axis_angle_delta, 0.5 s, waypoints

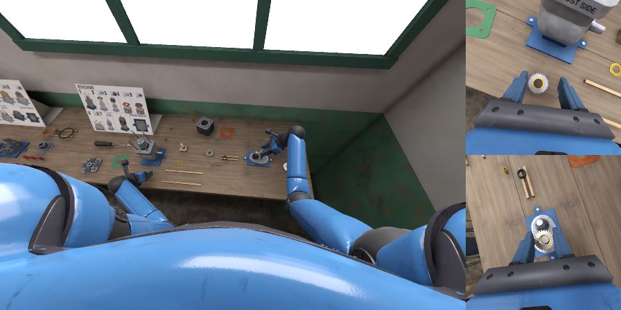R 574 -127 106, 7 52 -85, 99 -14 0, 38. L 400 538 40, 56 13 -82, 22 -98 0, 62. Base. Head 5 60. Camera 96 6 860, 50 4 -87, 9 -100 0

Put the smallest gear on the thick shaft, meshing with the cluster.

right position: -0.1 0.1 -0.6; rotation: 0.11 0.86 -0.50 0.1; gripper: 0.1
left position: 0.0 0.0 0.0
base: 0.0 0.0 0.0
head: 0.0 -0.1
